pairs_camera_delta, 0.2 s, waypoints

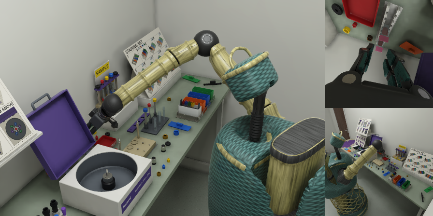R -341 107 1766, -58 54 61, -38 49 -79, 36. Base. Camera 1922, -2 -86 -52

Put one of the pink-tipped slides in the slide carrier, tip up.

position x=+1 y=+14 z=+7 | base forward=+0 left=+0 turn_left=+0.0
